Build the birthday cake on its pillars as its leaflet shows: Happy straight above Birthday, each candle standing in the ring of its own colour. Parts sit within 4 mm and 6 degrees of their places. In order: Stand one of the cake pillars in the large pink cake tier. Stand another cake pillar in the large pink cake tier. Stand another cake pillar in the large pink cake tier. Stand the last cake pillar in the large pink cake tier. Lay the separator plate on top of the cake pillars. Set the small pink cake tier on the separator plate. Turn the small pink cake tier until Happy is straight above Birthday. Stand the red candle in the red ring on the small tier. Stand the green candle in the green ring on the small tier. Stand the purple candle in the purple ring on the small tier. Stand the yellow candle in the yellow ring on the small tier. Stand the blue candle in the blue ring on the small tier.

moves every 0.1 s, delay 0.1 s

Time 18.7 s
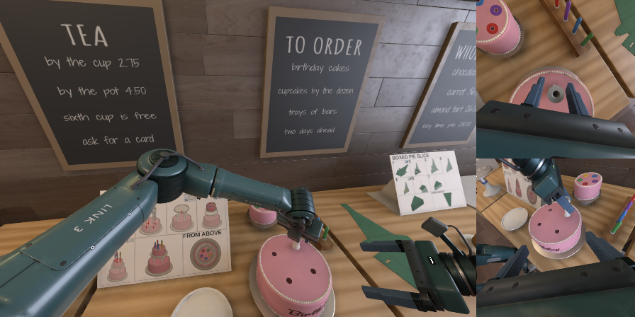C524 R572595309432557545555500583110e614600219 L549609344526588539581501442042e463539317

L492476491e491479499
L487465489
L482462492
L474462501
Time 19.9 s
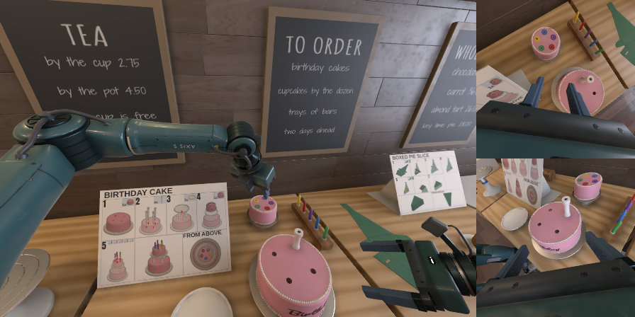C524 R572594309432557545555500583110e614600219 L510571353527588539582501442045e423521312

L452494523e464504488
L452498522e465508488
L451500522e467510487
L451500523500499500500e470510487
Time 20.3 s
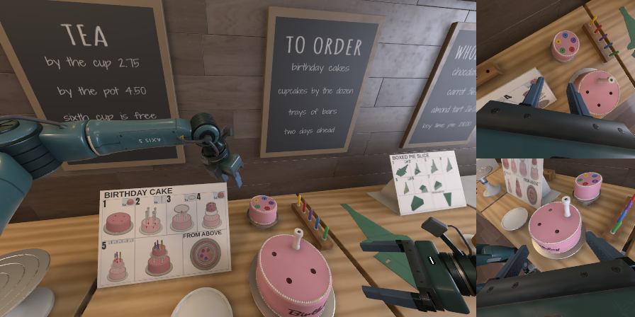C524 R572595309432557545555500583110e614600219 L489569362527588540582501443045e408524306

L451500523e473511487
L451500523e476510487
L451500523e479509487
L451501523e482508488
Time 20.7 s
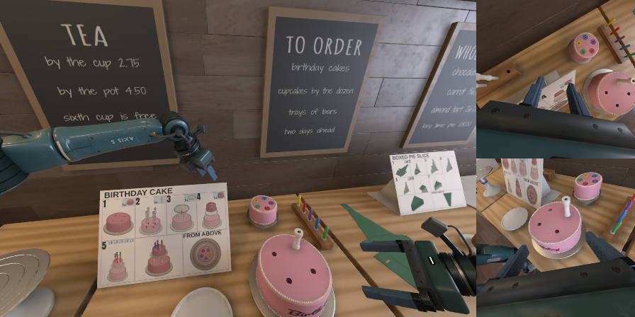C524 R572595309432557545555500583110e614600219 L471569371527588540583501444045e400527302

L451502523500499500500
L452505522500499499500
L453510522
L454517521
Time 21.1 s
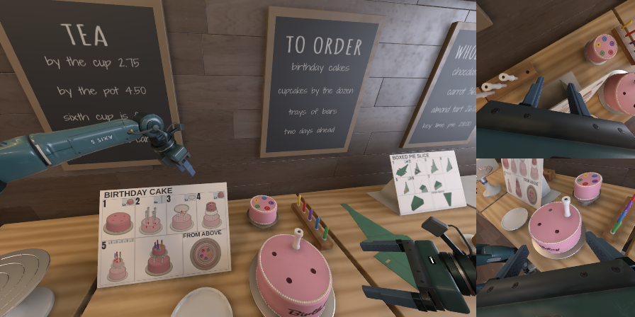C524 R572594309432557545555500583110e614600219 L450571380527588540583500444045e393531298

L456522520
L459527519501499500500
L461531518
L462534518
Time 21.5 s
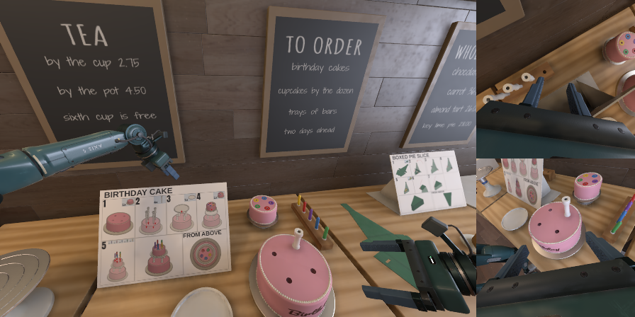C524 R572594309432557545555500583110e614600219 L429583389527587541583500445045e390539297

L464534517
L471528514
L479520510
L489510505
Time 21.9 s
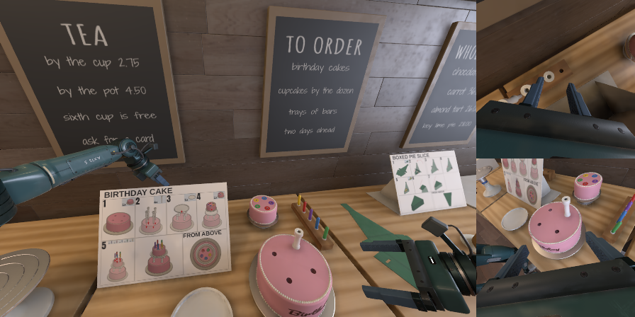C524 R572594309432557545555500583110e614600219 L416595395527587541583500445045e392544299

L496503501500499500500
Le500496500
L500500500
hold
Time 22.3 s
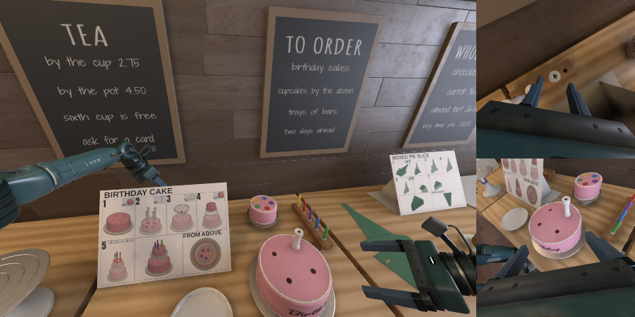C524 R572594309432557545555500583110e614600219 L415596396526587541584500445045e392544299

L501502501
L502511505
L504520510
L506525512
